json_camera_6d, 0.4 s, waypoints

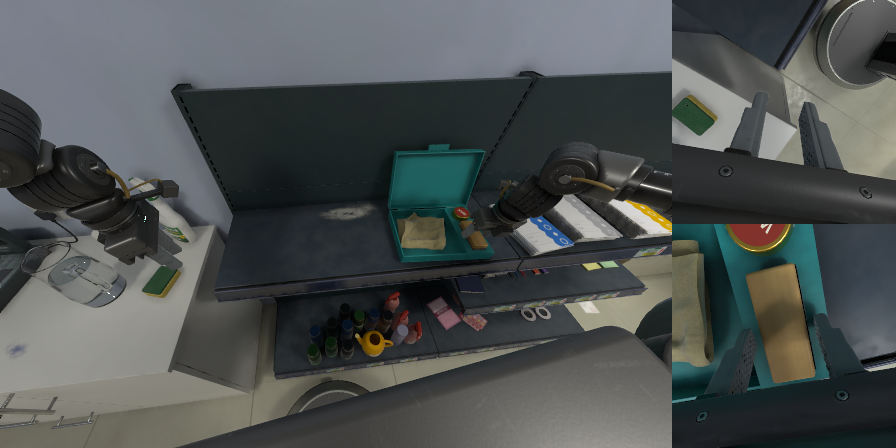R 419 28 671, -2 43 90, 100 -4 4, 54. L -334 66 462, 13 61 78, 44 67 -60, 30. Base. Head -13 49. Camera 578, 0 -66 -75
{"right": {"position": [0.419, 0.028, 0.671], "rotation": [-0.048, -0.904, 0.424, 0.999, -0.036, 0.035], "gripper": 0.054}, "left": {"position": [-0.334, 0.066, 0.462], "rotation": [0.888, -0.422, 0.181, 0.440, 0.672, -0.595], "gripper": 0.030}, "base": [0.000, 0.000, 0.000], "head": [-0.218, 0.849]}

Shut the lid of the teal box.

{"right": {"position": [0.372, -0.108, 0.628], "rotation": [-0.048, -0.934, 0.353, 0.999, -0.038, 0.037], "gripper": 0.076}, "left": {"position": [-0.335, 0.067, 0.462], "rotation": [0.888, -0.422, 0.181, 0.440, 0.672, -0.595], "gripper": 0.030}, "base": [0.000, 0.000, 0.000], "head": [-0.217, 0.848]}
